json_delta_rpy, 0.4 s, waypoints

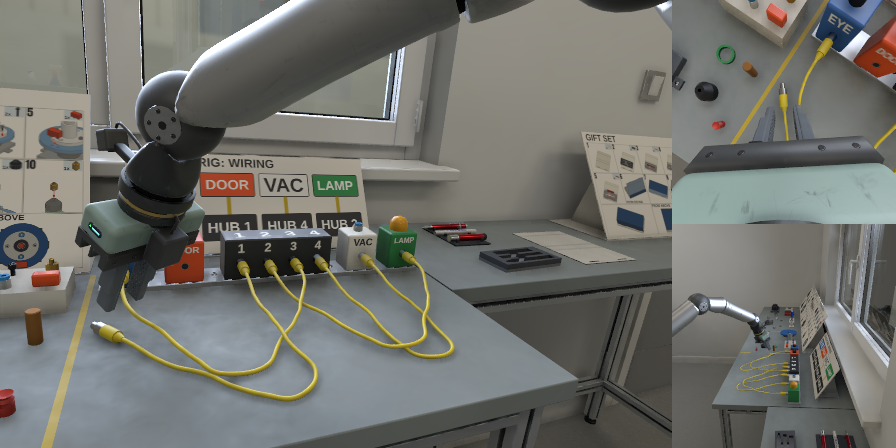R 603 -501 67, 27 -34 -90, -78 -62 0, 26. Camera 573 4 296, -39 -88 -27, -92 38 9

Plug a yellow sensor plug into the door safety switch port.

{"arm": {"position": {"x": 14.3, "y": -18.4, "z": -50.3}, "grip": 0.18}}
